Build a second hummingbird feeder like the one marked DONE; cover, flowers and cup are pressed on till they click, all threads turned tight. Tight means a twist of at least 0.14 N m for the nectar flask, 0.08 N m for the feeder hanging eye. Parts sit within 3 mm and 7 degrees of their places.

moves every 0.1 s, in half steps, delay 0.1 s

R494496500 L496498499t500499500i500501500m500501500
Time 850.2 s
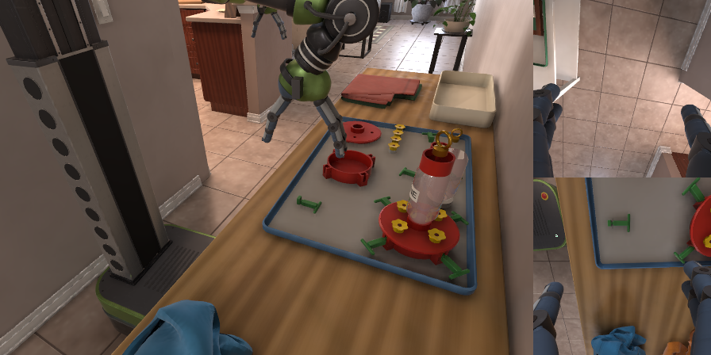C535 R512573384500600500592500461126t500425646i512574647m488574647e450486399 L497573632500600500408500539126t500575645i512426647m488426647e452519564

L502502488500504500500t500491500i500509500m500509500
L513510471500512500500t500488500i500512500m500512500
L531524441500524500500t500489500i500511500m500511500
L550538412500538500500t500489500i500511500m500511500
L562548391500548500500t500489500i500511500m500511500
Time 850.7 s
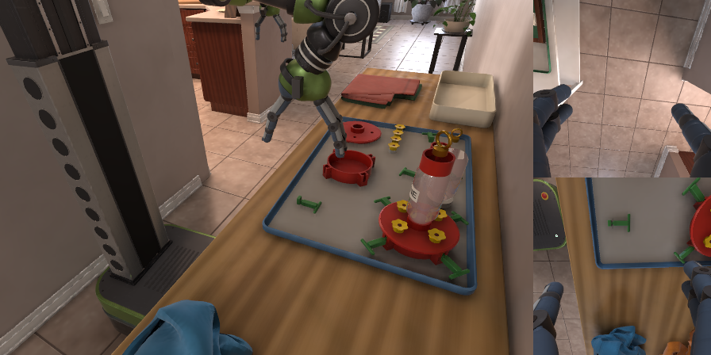C535 R512573384500600500592500461126t500425646i512574647m488574647e450485399 L501575627500600500412500547108t500563646i512438647m488438647e452521562

L569552379501552498500t500489500i500511500m500511500
L570554377501554498500t500489500i500511500m500511500
L571554375501554498500t500489500i500511500m500511500
L570556377498554499500t500489500i500511500m500511500
L571556375498554499500t500489500i500511500m500511500
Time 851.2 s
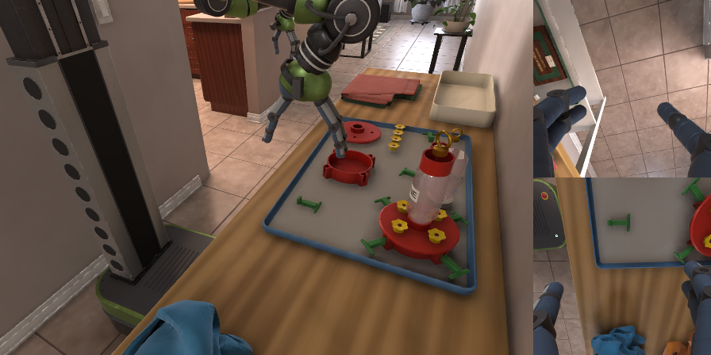C535 R512573383500600500592500461126t500425646i512574647m488574647e451485399 L516587602500600501435499576075t500546646i512455647m488455647e451526548

L571554375498554499500t500489500i500512500m500512500
L571554375501556498500t500488500i500512500m500512500
L567552380501554498500t500488500i500512500m500512500
L564550387499550497500t500487500i500513500m500513500
L552540406499540497500t500493498i500505499m500505499
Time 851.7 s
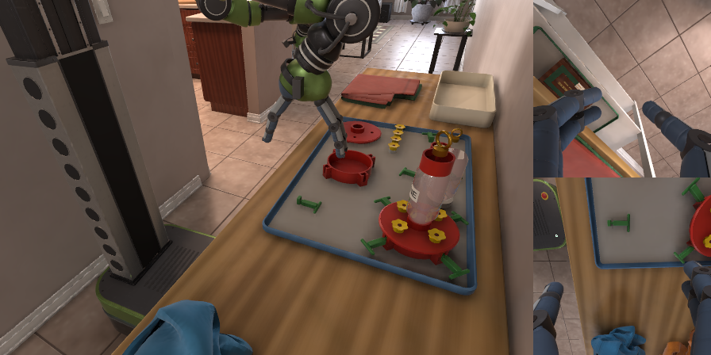C535 R512573383500600500592500461126t500425646i512574647m488574647e451485399 L531599576499600501470499595041t500529646i512472647m488472647e454527537

L537528430498530499500t500478492i500517495m500517495
L522516459500518500500t500494499i500505499m500505499
Lt500482493i500515495m500515495
Lt500505503i500497502m500497502
Lt500508503i500495502m500495502
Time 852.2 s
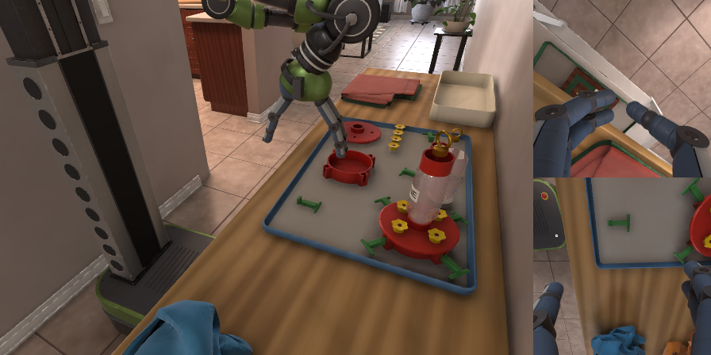C535 R512573383500600500592500461126t500425646i512574647m488574647e451485399 L538604565499600500487500599007t500510641i512487644m488487644e458526533

hold
hold
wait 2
L494496498
L494494498
hold
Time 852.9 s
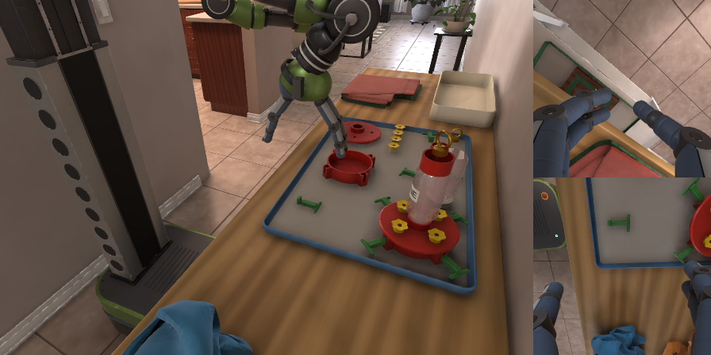C535 R512573383500600500592500461126t500425646i512574647m488574647e451485399 L538604565500600500487500599024t500521645i512480646m488480646e458526533

hold
hold
B500500499
B501502494
B504505484
B506509471
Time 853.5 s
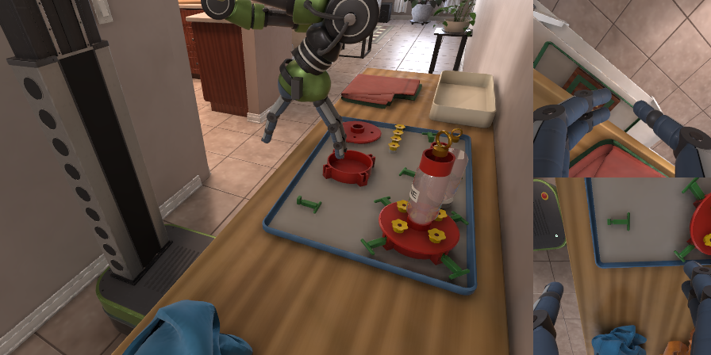C535 R511573382500600500592500460126t500425646i512574647m488574647e450485399 L539604563500600500488500599024t500521645i512480646m488480646e458526532

B509513460
B511516450
B513518442
B515520434
B517522428
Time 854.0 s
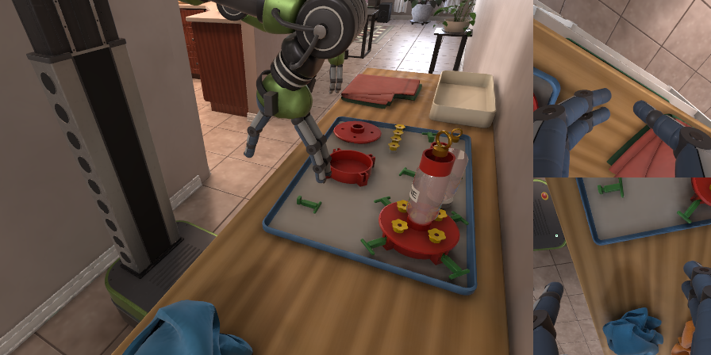C535 R501573365500600500583500445126t500425646i512574647m488574647e444485392 L559604538500600500505500600024t500521645i512480646m488480646e472526523

R491498501 B518524422
B518524419
B519524417
B519524418
B519525420
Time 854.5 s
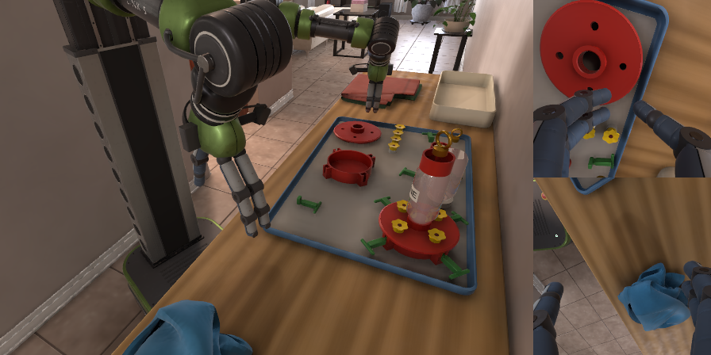C535 R476573340500600500564500423126t500425646i512574647m488574647e430485383 L581604490500600500533500594024t500521645i512480646m488480646e493526500

B517524423
B516522428
B515519435
B513517443
B510514452
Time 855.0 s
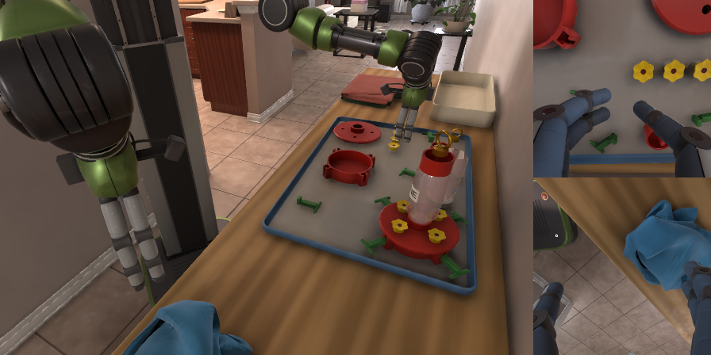C535 R449573324500600500542500409126t500425646i512574647m488574647e415485377 L589604442500600501556500583024t500521645i512480646m488480646e507526474

L496496500498500499500 B508512462
B506508474
B503505485
L499498504
hold
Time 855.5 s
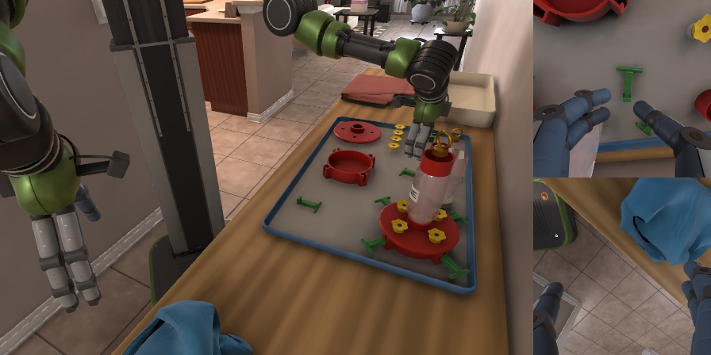C535 R437573320500600500532500405126t500425646i512574647m488574647e407485376 L588604422500600500565500576024t500521645i512480646m488480646e510526461

hold
hold
hold
hold
hold
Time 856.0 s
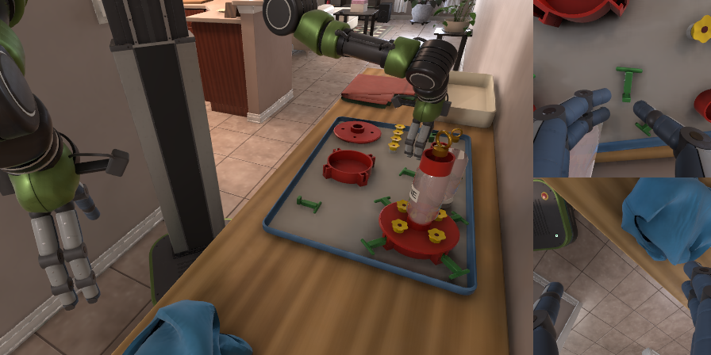C535 R436573320500600500533500405126t500425646i512574647m488574647e407485376 L588604423500600500565500576024t500521645i512480646m488480646e510526461

hold
hold
hold
L499514508
L501530513
L503542516
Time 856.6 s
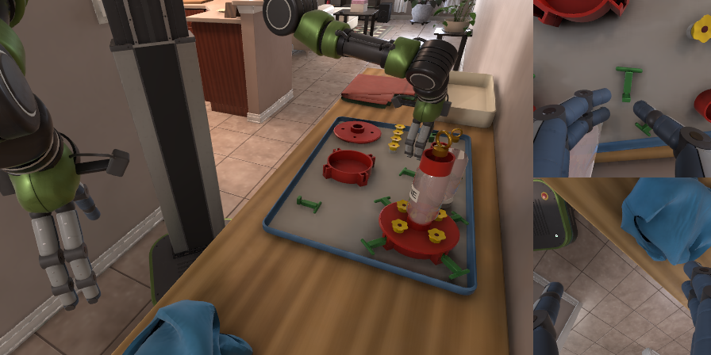C535 R437573320500600500533500405126t500425646i512574647m488574647e407485376 L588604423500600500565500576024t500521645i512480646m488480646e510526461

L503538514
L501526509500498500500
hold
hold
hold
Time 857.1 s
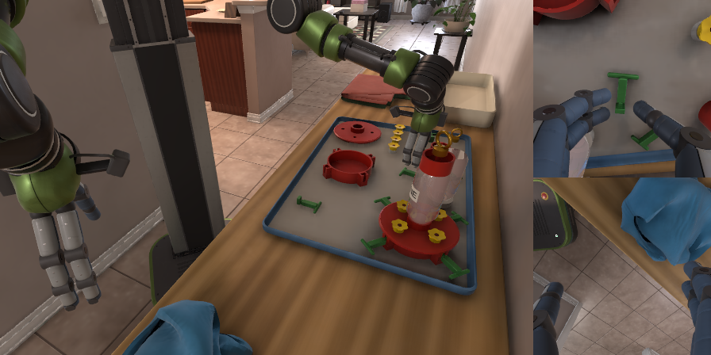C535 R437573320500600500533500405126t500425646i512574647m488574647e407485376 L589612425500600500564500577024t500521645i512480646m488480646e513525460

hold
L497518501
L497540501
L497552503
L495550502
L497532501
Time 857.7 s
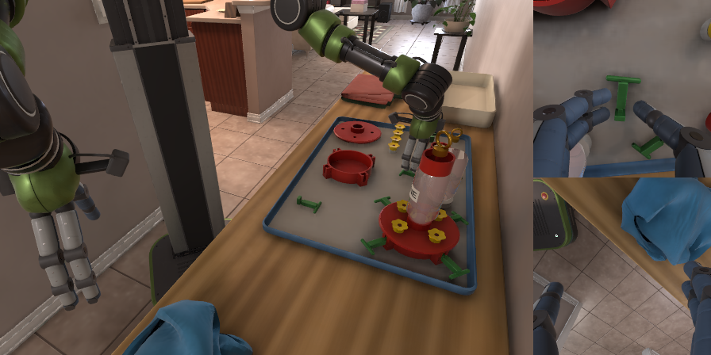C535 R436573320500600500533500405126t500425646i512574647m488574647e407485376 L589617425499600500564500577024t500521645i512480646m488480646e515523458

hold
hold
hold
hold
Lt500501501
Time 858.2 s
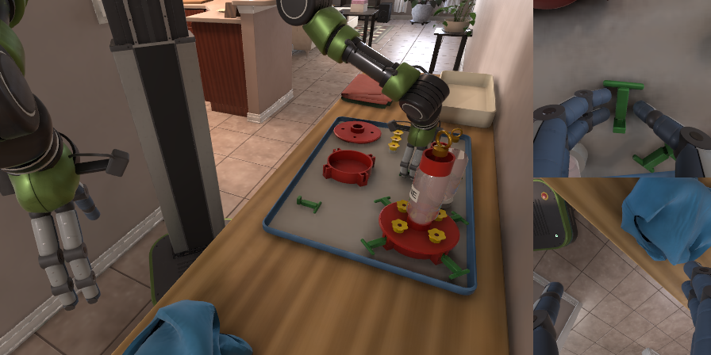C535 R436573320500600500533500405126t500425646i512574647m488574647e407485376 L589621425500600500564500577024t500521645i512480646m488480646e518520456

L495498502t500496500i500504500m500504500
L495496502
Lt500495500i500504500m500504500
L495498502t500495500i500504500m500504500
Lt500496500i500504500m500504500
L497500503t500495500i500504500m500504500
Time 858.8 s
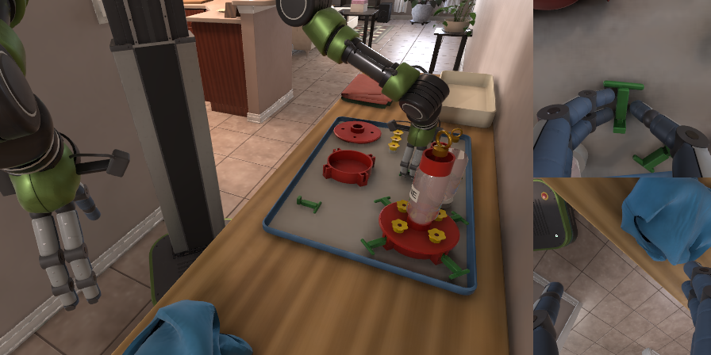C535 R437573320500600500533500405126t500425646i512574647m488574647e407485376 L589621425500600500564500577016t500517645i512484646m488484646e518521456

Lt500495500i500504500m500504500
Lt500495500i500505500m500504500
L496500500t500499500i500501500m500501500
Lt500492497i500505498m500505498
Lt500485493i500510495m500510495
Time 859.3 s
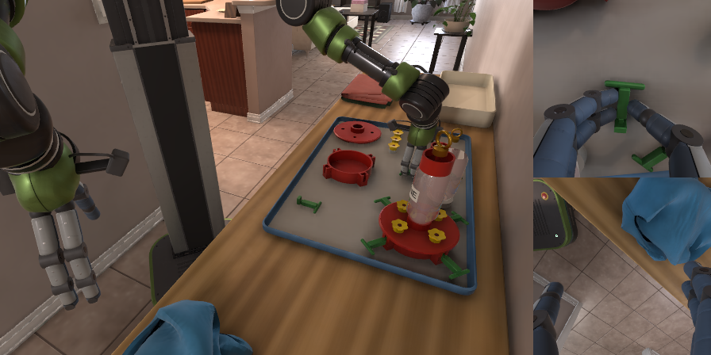C535 R436573320500600500533500405126t500425646i512574647m488574647e407485376 L589621425500600500564500577010t500514646i512488647m488488647e518521456

Lt500480490i500514494m500514494
hold
hold
L492474504m500514494
L481452510500504500500
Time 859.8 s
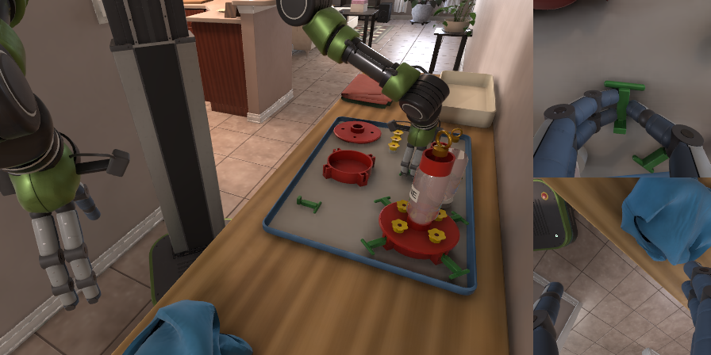C535 R437573320500600500533500405126t500425646i512574647m488574647e407485376 L589621425500600500564500577007t500512645i512489646m488489646e518521456

L456440526501514498500
L427444545501524498500
L400450563500532500500
L379458576500538500500
L363464585500542500500
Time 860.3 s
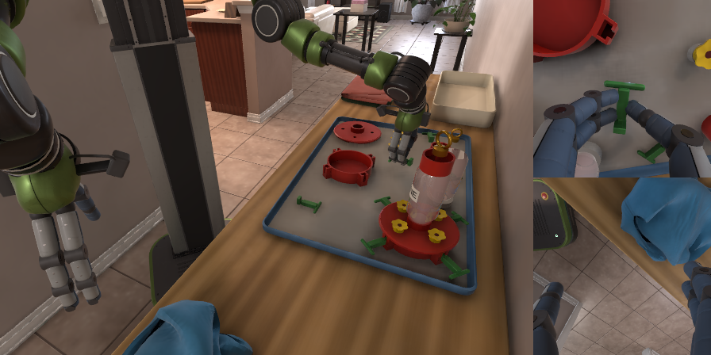C535 R437573320500600500533500405126t500425646i512574647m488574647e407485376 L580612431500600500572500570007t500512645i512489646m488489646e500532469

L355468591500546500500
L356474589500546500500
L363488585500544500500
L383504573500538500500t500483492i500514494
L422524550500524500500
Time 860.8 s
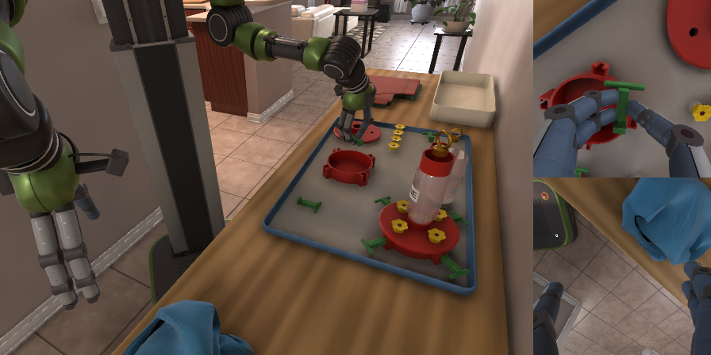C535 R436573320500600500533500405126t500425646i512574647m488574647e407485376 L551606448501600500590499544007t500512645i512489646m488489646e468537494

L460532526500512500500
L486528510
hold
hold
hold
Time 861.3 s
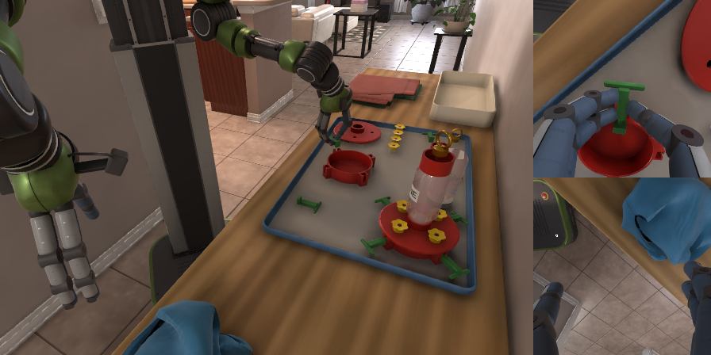C535 R436573320500600500533500405126t500425646i512574647m488574647e407485376 L541610454501600500594499534007t500512645i512489646m488489646e459536502

hold
L501500503499502508500
L503504503498504512500
L505508504498504512500
L501510503
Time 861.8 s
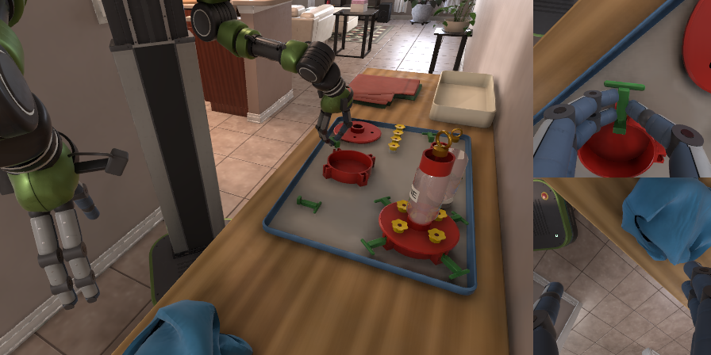C535 R436573320500600500533500405126t500425646i512574647m488574647e407485376 L541611455497600500594503533007t500512645i512489646m488489646e459536500

L499512502
L499512502
hold
hold
hold
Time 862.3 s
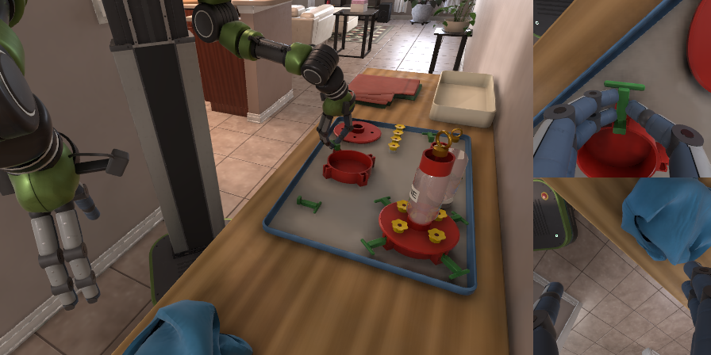C535 R436573320500600500533500405126t500425646i512574647m488574647e407485376 L542613455494600499595506532007t500512645i512489646m488489646e460536499

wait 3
L500500500
hold
Li500515493
hold
hold
L499506502
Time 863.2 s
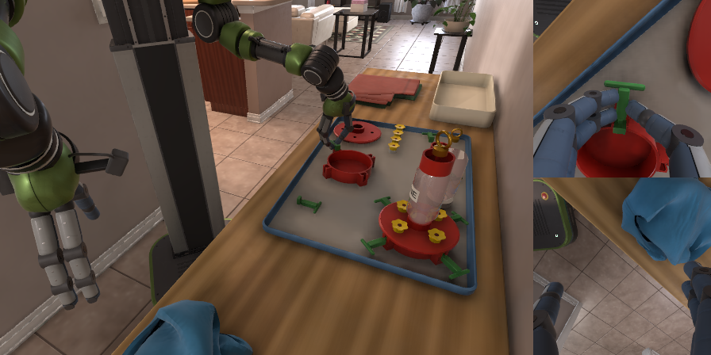C535 R436573320500600500533500405126t500425646i512574647m488574647e407485376 L542614455494600499595506532006t500512645i512489646m488489646e460536499

L499512502
L499516502
L499520502
L500518500
L498514499t500488495i500511495m500511496
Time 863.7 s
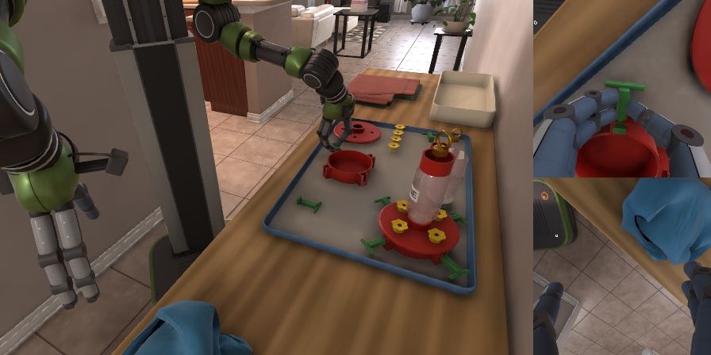C535 R436573320500600500533500405126t500425646i512574647m488574647e407485376 L542616455494600499595506532006t500512645i512489646m488489646e461536499

L497508501t500496499i500504499m500504499
Lt500501500i500499500m500499500
Lt500502500i500498500m500498500
Lt500503500i500497500m500497500
Lt500504500i500496500m500496500
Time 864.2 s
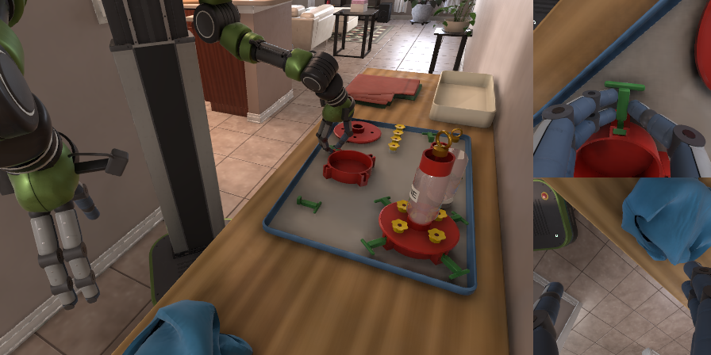C535 R436573320500600500533500405126t500425646i512574647m488574647e407485376 L542618455494600499595506532011t500515645i512487646m488487646e461536498

Lt500505500i500493500m500494500
Li500493500
hold
L499486502i500499500
L499462502t500501500
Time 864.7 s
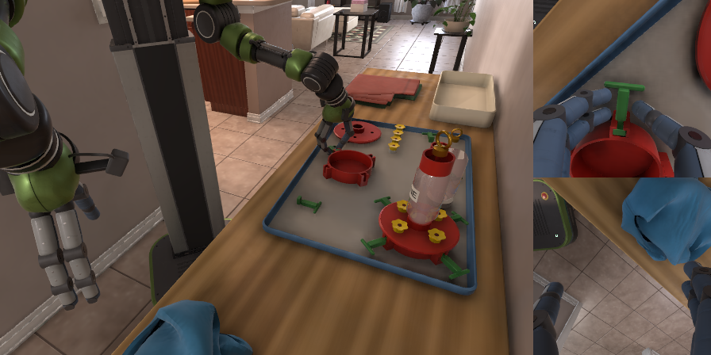C535 R436573320500600500533500405126t500425646i512574647m488574647e407485376 L542618455494600499595506532022t500520645i512480646m488481646e461536498

L510428495t500502500i500500501m500499500
L530396488501502498500
L564390473499504497500i500499500
L600412456500506496500
L628444443501508498500
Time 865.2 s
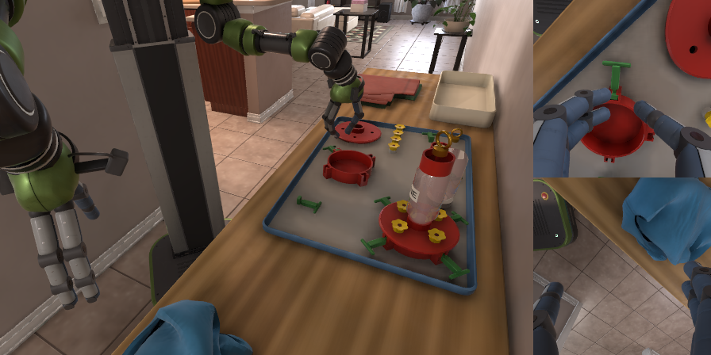C535 R436573320500600500533500405126t500425646i512574647m488574647e407485376 L548601452495600499595505531025t500522645i512480647m488480646e462537498

L645472437501508496500
L651484435501508496500
L652490435500508496500
L651490435500508496500
L651490435500508496500
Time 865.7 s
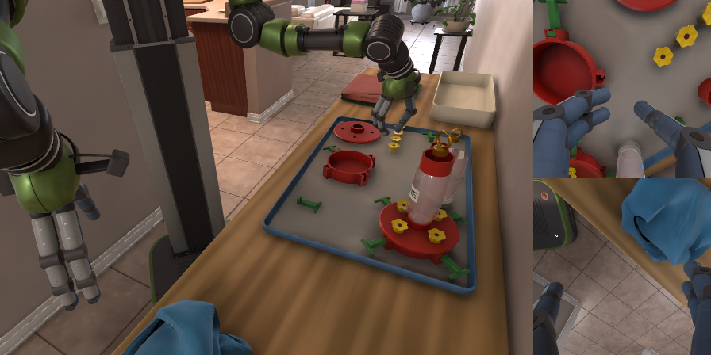C535 R437573320500600500533500405126t500425646i512574647m488574647e407485376 L579596438497600500597503525025t500522645i512479646m488480646e486537481

L645490437500508496500
L638490439500508496500
L618492448500508496500
L588492460
L552494477
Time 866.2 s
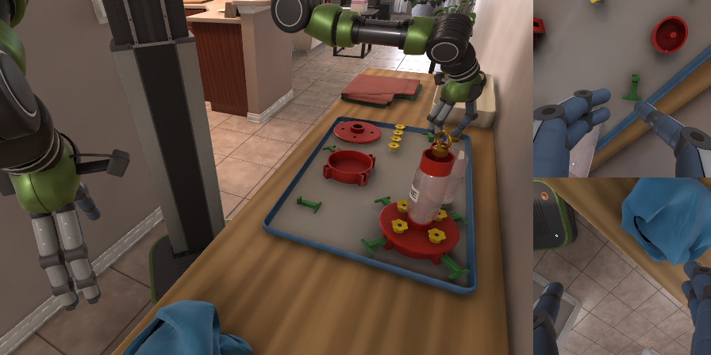C535 R437573320500600500533500405126t500425646i512574647m488574647e407485376 L608595425499600500598501520025t500522645i512479646m488480646e515526466

L523494489
hold
hold
hold
hold
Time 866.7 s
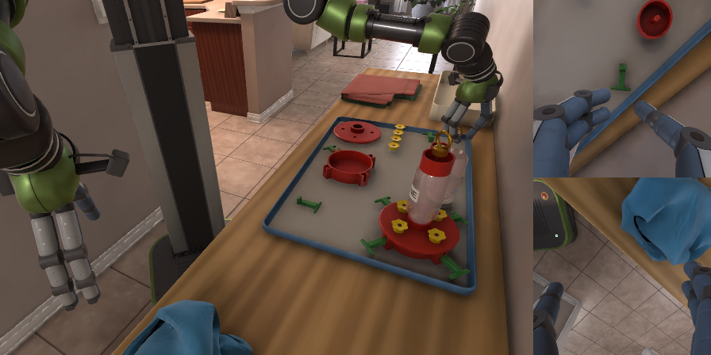C535 R436573320500600500533500405126t500425646i512574647m488574647e407485376 L613594423500600500598500519025t500522645i512479646m488480646e522521462

hold
hold
hold
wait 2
R495500507e501498496 L496502500
R495514507e501510496 L496514500e503514497
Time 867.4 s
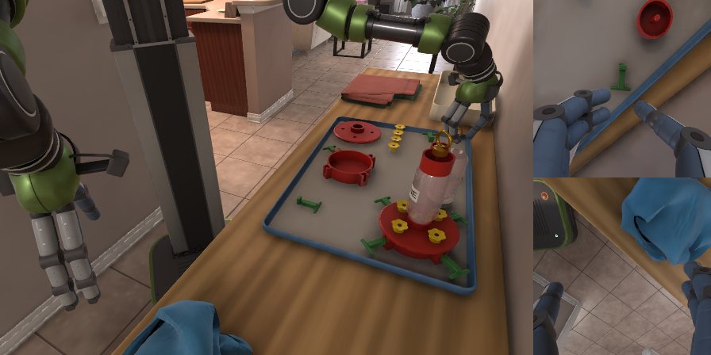C535 R437573320500600500533500405126t500425646i512574647m488574647e407485376 L613595423500600500598500519025t500522645i512479646m488480646e522521462

R495532507e501526496 L496532500e503532497
R496550505e503532493 L497550501e503544497
R496560505e503538493 L497562501e506550496
R496564505e502544494 L497564501e506552496
R496558505e501554498 L497558501e503554497
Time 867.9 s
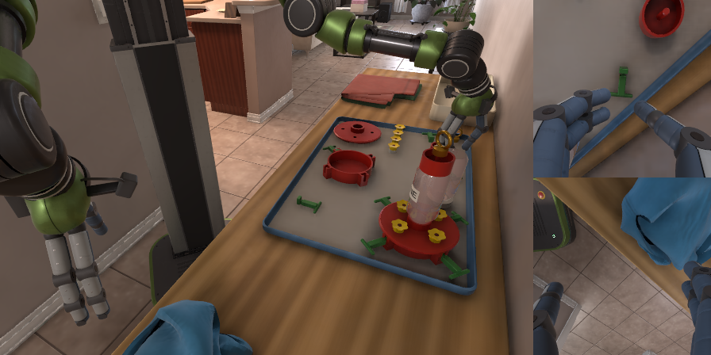C535 R437582320500600500533500405126t500425646i512574647m488574647e407490376 L613604423500600500598500519025t500522645i512479646m488480646e522528462

R494546504e499568504 L497546503e501556498
R494526504e496556505 L497526503e501540498
hold
R495498507
hold
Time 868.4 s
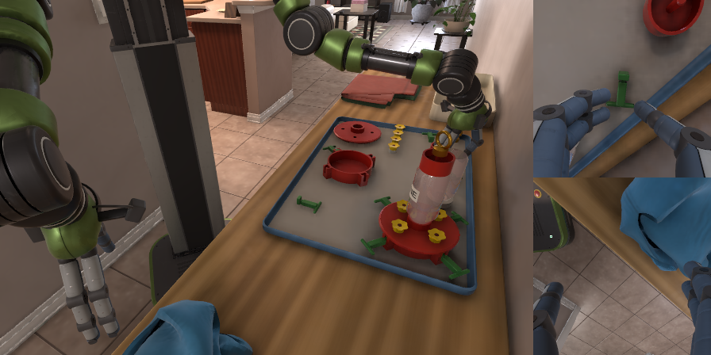C535 R437590320500600500533500405126t500425646i512574647m488574647e407502376 L613612423500600500598500519025t500522645i512479646m488480646e522538462

hold
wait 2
L497520501500502500500
L498540499
L497552501
L498546499t500497500i500504500m500503500
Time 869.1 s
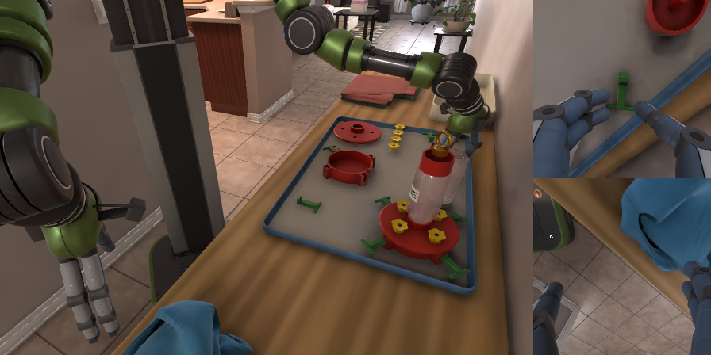C535 R437590320500600500533500405126t500425646i512574647m488574647e407502376 L613615423500600500598500518025t500522645i512479646m488480646e522537462

L497532501t500496500i500505500m500504500
L496516500t500496500m500504500
L497504501t500496500i500505500m500504500
Lt500496500i500505500m500504500
Lt500496500i500505500m500504500
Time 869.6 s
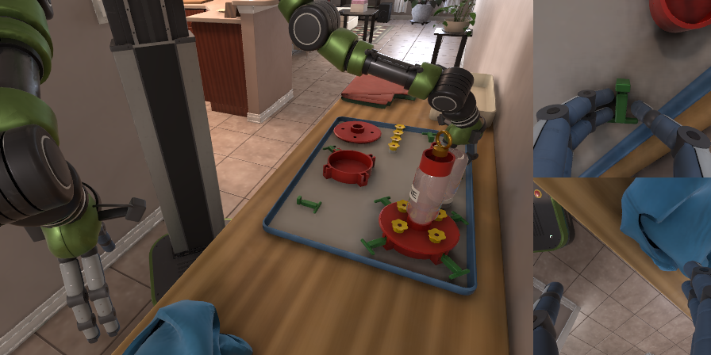C535 R437590320500600500533500405126t500425646i512574647m488574647e407502376 L613621423500600500598500518018t500518645i512483647m488484646e525535460

Lt500496500i500505500m500504500
Lt500496500i500506500m500504500
Lt500496500m500505500
Lt500501500i500507499m500499500
Li500504499m500499500
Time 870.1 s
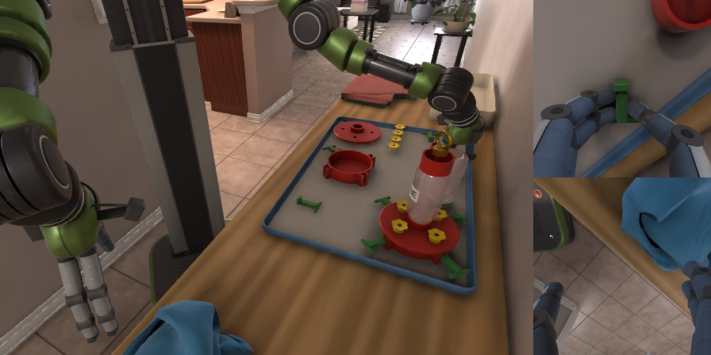C535 R436590320500600500533500405126t500425646i512574647m488574647e407502376 L613621423500600500598500518010t500513646i512485648m488488647e525535460

Lt500492497i500508497m500506497
Lt500485494i500513495m500512496
Lt500480490i500517493m500516493
Lt500482491
Lm500516493
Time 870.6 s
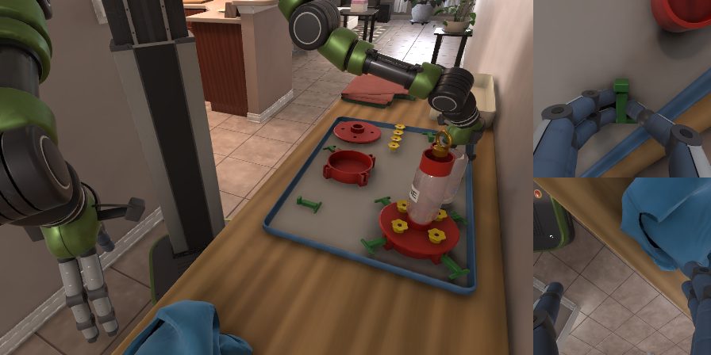C535 R436590320500600500533500405126t500425646i512574647m488574647e407502376 L613621423500600500598500518007t500511645i512486647m488488646e525535460

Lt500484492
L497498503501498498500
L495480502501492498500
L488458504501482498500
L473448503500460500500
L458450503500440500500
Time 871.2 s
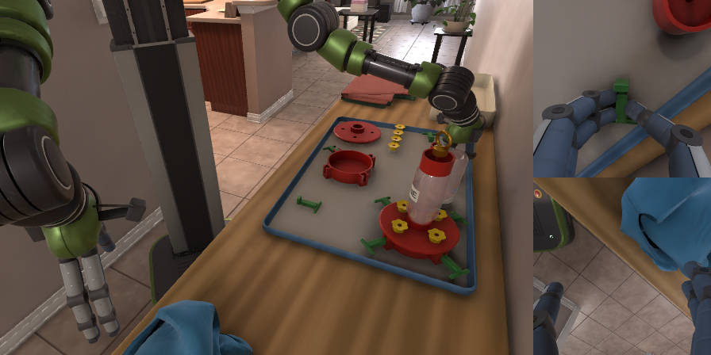C535 R437590320500600500533500405126t500425646i512574647m488574647e407502376 L613619423500600500598500522006t500511644i512487646m488488646e524536460

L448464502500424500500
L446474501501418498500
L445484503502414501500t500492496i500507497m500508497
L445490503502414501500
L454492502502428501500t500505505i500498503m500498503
